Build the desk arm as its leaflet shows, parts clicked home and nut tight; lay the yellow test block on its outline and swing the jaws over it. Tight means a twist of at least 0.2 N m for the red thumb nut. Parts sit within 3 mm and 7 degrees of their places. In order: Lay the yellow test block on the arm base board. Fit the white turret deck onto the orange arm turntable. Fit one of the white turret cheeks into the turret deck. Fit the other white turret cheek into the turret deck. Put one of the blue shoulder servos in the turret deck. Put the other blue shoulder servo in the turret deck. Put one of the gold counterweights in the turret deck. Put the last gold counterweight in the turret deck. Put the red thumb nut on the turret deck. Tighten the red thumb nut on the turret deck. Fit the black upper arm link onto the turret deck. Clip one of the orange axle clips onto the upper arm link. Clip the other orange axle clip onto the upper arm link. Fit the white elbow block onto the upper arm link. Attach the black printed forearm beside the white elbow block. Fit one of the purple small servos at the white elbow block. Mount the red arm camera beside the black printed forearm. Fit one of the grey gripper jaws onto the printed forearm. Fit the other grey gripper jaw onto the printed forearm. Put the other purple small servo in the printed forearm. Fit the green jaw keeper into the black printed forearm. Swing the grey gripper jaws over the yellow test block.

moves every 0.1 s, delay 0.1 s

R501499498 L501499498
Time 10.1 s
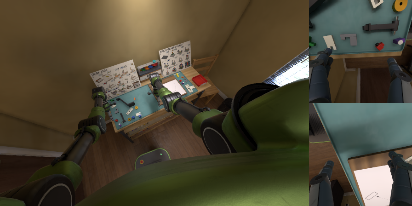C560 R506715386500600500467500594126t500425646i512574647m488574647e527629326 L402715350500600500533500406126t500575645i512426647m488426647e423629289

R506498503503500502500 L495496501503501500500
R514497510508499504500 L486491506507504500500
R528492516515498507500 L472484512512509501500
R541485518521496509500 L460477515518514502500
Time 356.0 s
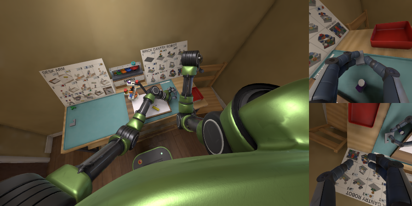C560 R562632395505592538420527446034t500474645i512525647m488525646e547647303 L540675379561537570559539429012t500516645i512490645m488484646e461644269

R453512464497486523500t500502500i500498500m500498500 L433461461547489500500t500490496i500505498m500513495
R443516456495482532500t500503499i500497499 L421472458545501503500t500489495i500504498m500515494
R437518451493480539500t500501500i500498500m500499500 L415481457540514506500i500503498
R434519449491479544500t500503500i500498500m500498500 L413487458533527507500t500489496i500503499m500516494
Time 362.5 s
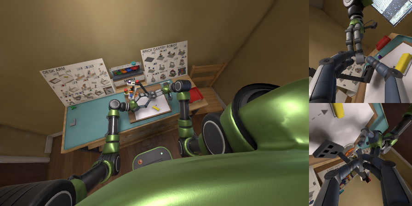C560 R497654358412547496473442424006t500489645i512512647m488511646e548656270 L487659352587483546539583459028t500523645i512478646m488477647e442654248

R505498500501499498500 L461505483486489507500
R510496502502497495500 L451505482477481512500
R513496506505494490500 L442505481468471516500
R512499510508491483500 L438505481463463518500t500503500i500497500m500498499
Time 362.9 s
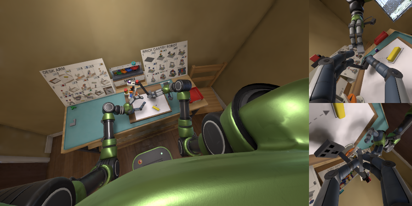C560 R498653359413549495472443422006t500489645i512512647m488511646e548655272 L474661347581498558538579451028t500523645i512478646m488477647e442655238

R510502514511488477500 L437505482462456519500
R508504516513486471500 L438504484463451518500
R507505517515484467500 L440504485466447518500t500503500i500497500m500496500
R507505518516482463500 L443504486470445517500t500503500i500497500
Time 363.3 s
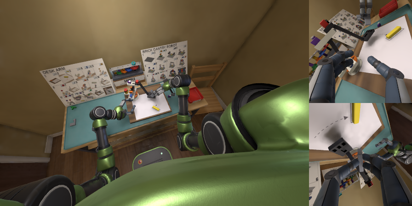C560 R502655363428569492471459413006t500489645i512512647m488511646e546654281 L455664343545539580548565441033t500526645i512475646m488475646e444656229

R507506518516481461500 L445505486475442516500t500504500i500496500m500495500
R508506518515481461500 L446505487479440516500m500497500
R507509516513483463500 L446505488485438515500t500505500i500495500m500495500
R506512515512485467500t500513495m500487494 L447505489490437515500t500503500i500497500m500498500
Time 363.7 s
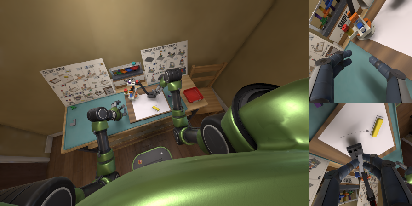C560 R505658369463593494478485403006t500489645i512512647m488511646e541652288 L436667339487565575569560459042t500530645i512471647m488471646e444656227

R504517510509489476500 L447506489496436514500t500505500i500495500m500495500
R503521506506494485500 L447507490502436514500t500503500i500497500m500497500
R502518502503497493500 L445508490508437514500t500505500i500495500m500494500
R501512500 L443509490513438514500t500502500i500497500m500497500
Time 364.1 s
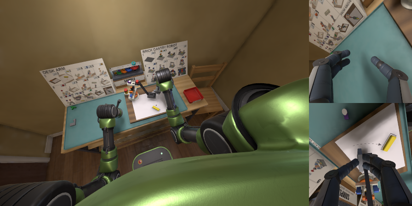C560 R507663373488599500488498401006t500488645i512511647m488511646e540653287 L418670335435563544571570505051t500535645i512467647m488466646e444656231

L441509490519440514500t500506500i500494500m500494500
L437510489525442514500t500503500i500497500m500498500
L432511488532445515500t500505500i500496500m500496500
L428512487537449515500i500497500
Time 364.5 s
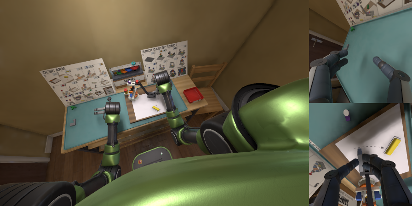C560 R507665373489599501488499401006t500488645i512511647m488511646e540653286 L398672331412547503540572557060t500540645i512462647m488462646e444655237

L422512486541455515500t500502500
L418513484543461514500
L423514484540470512500
L432516485534479510500
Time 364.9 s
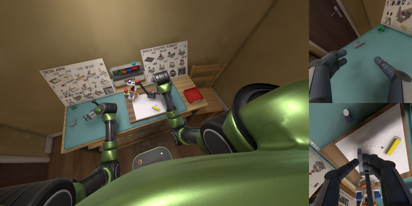C560 R507665373489599501488499401006t500488645i512511647m488511646e540653286 L378675327410538477498547588065t500542645i512459647m488460646e442655239

L447517486523488507500
L461517488
L475514491
hold
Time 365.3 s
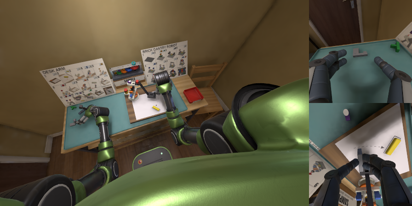C560 R507665373489599501488499401006t500488645i512511647m488511646e540653286 L358681323412538472477517596065t500542645i512459647m488460646e440655240

hold
hold
hold
hold
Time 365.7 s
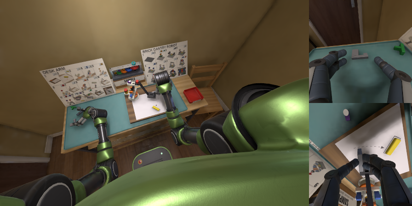C560 R507665373489599501488499401006t500488645i512511647m488511646e540653286 L356682322412538472477517596065t500542645i512459647m488460646e440655240

R501500499499500500500
R501502499498500499500
R501503498
R501505498498500499500
R500505498
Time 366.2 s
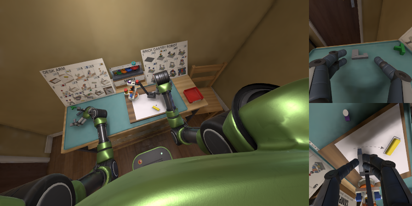C560 R507666373490600499488498401006t500488645i512511647m488511646e540653286 L356682322412538472477517596065t500542645i512459647m488460646e440655240

R500506499
R500506499
R501506499
R501506499
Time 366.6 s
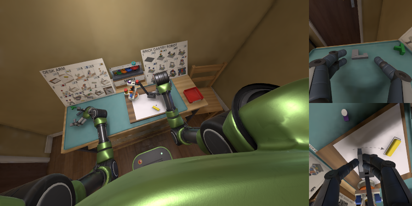C560 R507668372490600498488497401006t500488645i512511647m488511646e540653286 L356682322412538472477517596065t500542645i512459647m488460646e440655240

R501505499
R500505499
hold
hold
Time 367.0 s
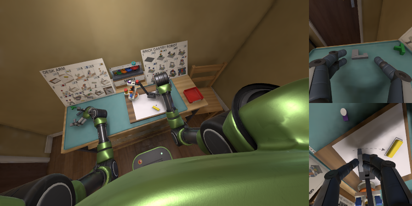C560 R507670372490600498488497401006t500488645i512511647m488511646e540653285 L356682322412538472477517596065t500542645i512459647m488460646e440655240

R501499499
hold
hold
hold
hold
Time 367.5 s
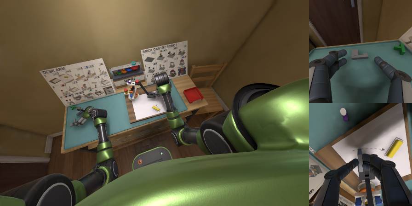C560 R507670372490600498488497401006t500488645i512511647m488511646e540653285 L356682322412538472477517596065t500542645i512459647m488460646e440655240

hold
R500500499t500509496i500491496m500493497 L508494501
Rt500502499i500498499m500498499 L513490503
Rt500499500i500501500m500501500 L507494501
R500498499t500498500i500502500m500502500 L497503497
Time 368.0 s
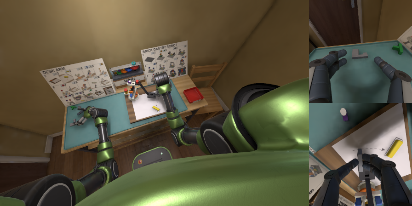C560 R507670372490600498488497401008t500487645i512512647m488511646e540653285 L358681322412538472477517596065t500542645i512459647m488460646e440655239

R501492499t500497500i500503500m500504500 L492506496
R502484500t500497500i500504500m500504500
R506477501501501500500t500497500i500504500
R513475502501503500500m500502501
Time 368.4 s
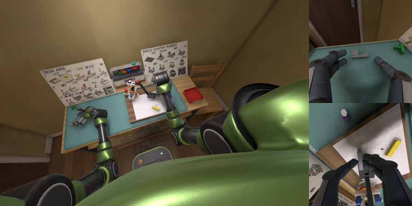C560 R508667372490600498488497401014t500484645i512515647m488515646e540653286 L356682322412538472477517596065t500542645i512459647m488460646e440655239

R528483503503506500500m500502501
R545493505504510501500t500499500
R562502507506515501500
R573507508508518501500m500501500
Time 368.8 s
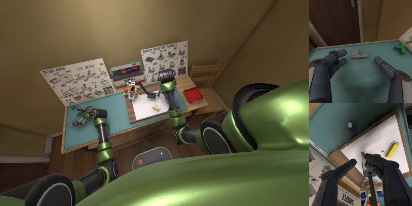C560 R519663374490599503479500402018t500482645i512517647m488517647e542653285 L356682322412538472477517596065t500542645i512459647m488460646e440655239

R579508509509520500500
R578509509509519500500
R566507507507516499500 L500500499
R550506505506511499500
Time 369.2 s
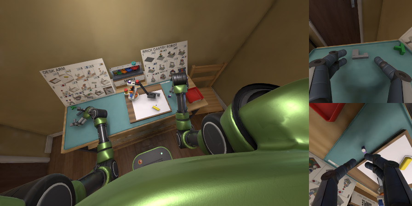C560 R542665378490599513460508409019t500482645i512517647m488517647e547655280 L356682322412538472477517596065t500542645i512459647m488460646e440655239

R531503503
R516502501502503499500
hold
hold
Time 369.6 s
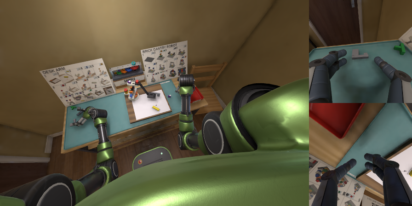C560 R550666379492598517456511411019t500482645i512517647m488517647e548655278 L356682322412538472477517596065t500542645i512459647m488460646e440655239

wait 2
L496502498t500499500i500501500m500501500
L492505496t500495500i500504500m500504500
L487509494t500499500i500501500m500501500
L484511493501499500500t500494500i500505500m500505500
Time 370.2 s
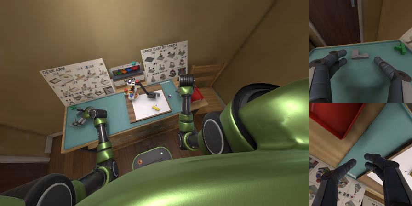C560 R550666379492598517455512411019t500482645i512517647m488517647e548655278 L355683321412538472477517596063t500541645i512460647m488461646e440655240

L484511493t500501500i500499500m500499500
R500499499 L487510494i500499500m500499500
L491506496500500500500
hold
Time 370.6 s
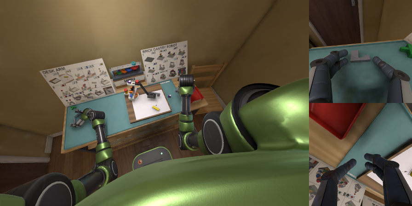C560 R550666379492598517455512411019t500482645i512517647m488517647e548655278 L350687320412538472476516596060t500539645i512461647m488462646e439655240

L498501498
hold
hold
Lt500496500i500504500m500504500
Lt500495500i500505500m500505500
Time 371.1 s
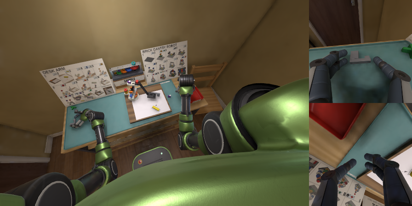C560 R550666379492598517455512411019t500482645i512517647m488517647e548655278 L349687319412538472476516596061t500540645i512461647m488461646e439655240

Li500505500m500505500
Lt500495500i500505500m500505500
Lt500495500i500505500m500505500
Lt500495500i500505500
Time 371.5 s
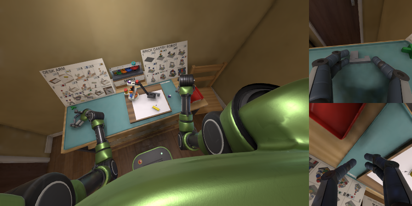C560 R550666379492598517455512411019t500482645i512517647m488517647e548655278 L349687319412538472476516596051t500536645i512467647m488467646e439655240

Lt500495500i500503500m500503500
Lt500494499i500503499m500504499
Lt500488497i500507498m500509498
Lt500484496i500511497m500513497
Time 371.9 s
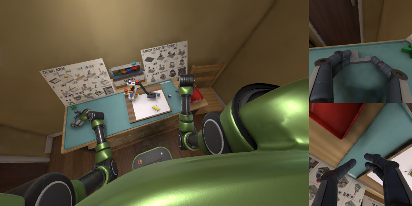C560 R550666379492598517455512411019t500482645i512517647m488517647e548655278 L349687319412538472476516596045t500532645i512472646m488468646e439655240

Lm500514497
Lt500486497i500507499m500517497
Lt500489498i500502500m500515497
Lt500492499i500499501m500513498
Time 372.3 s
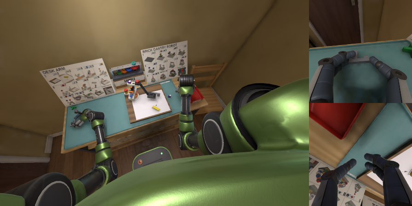C560 R550666379492598517455512411019t500482645i512517647m488517647e548655278 L349687319412538472476516596038t500529644i512482644m488467647e439655240

Lt500496500i500496502m500511499
Lt500498500i500494502m500510499
Lt500498500i500494501m500509499
R499500499500500502500t500499500 L500498499t500499500i500495501m500507499
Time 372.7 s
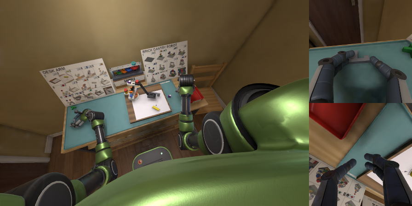C560 R550666379492598517455512411019t500482645i512517647m488517647e548655278 L349687319412538472476516596042t500531645i512477646m488467647e439655240

R495502498498500509500 L500490499t500499500
R490505497495499518500t500497500i500503500m500503500 L502481500499501501500
R485508496492499529500t500498500 L511470502493504503500t500497499i500500499m500509498
R483511496491499537500t500498500 L522463505486508506500t500495499i500502499m500509498
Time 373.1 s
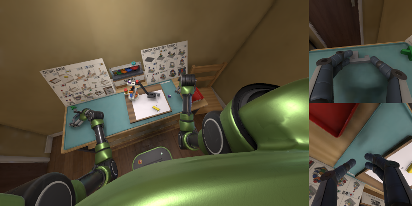C560 R548667378482597514455504411022t500480645i512519647m488519647e549655278 L349684319412538472477517596044t500532646i512474646m488468647e439655240

R483514496491499538500 L539454509475514511500t500494499m500509498
R483516496493500535500 L552448512466519515500t500491498i500504499m500511498
R484519496495500525500 L563449515458523518500t500490498
R484520497 L568455515455525520500t500491498
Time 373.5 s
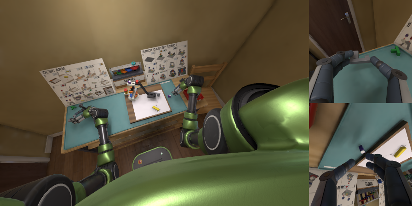C560 R540673377444583505459477411025t500478646i512520647m488520647e551654280 L363668323404517480489544589041t500531645i512477645m488468647e442655235

R488516498 L571465516453527521500t500493499i500500501m500510498
L571475516453528522500t500494499i500499501m500509498
L570484516453528522500t500495500i500498501
L569490515454529522500t500496499i500498500m500508498
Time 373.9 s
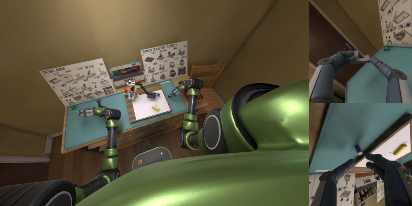C560 R538677377439580504461474412025t500478646i512520647m488520647e551655278 L382659328400494503497577564041t500531645i512477646m488468647e444656230

R500500499 L568494515454529523500t500497500i500498500m500507499
L566496514454530523500i500498500
L565497514455531523500t500495499i500499500m500509498
L563497514455531523500t500494499i500501500m500510498
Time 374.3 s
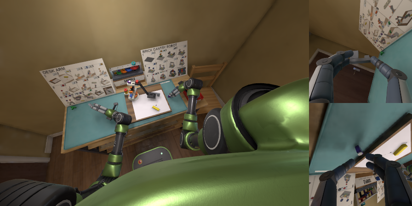C560 R537677377439580504461474412025t500478646i512520647m488520647e551655278 L406656335413482545488598516043t500532646i512475646m488468647e443656221

L562496514456532523500t500493499
L561496514456533523500i500502500
L561496514457533523500
L561495515457534523500t500494499m500508499
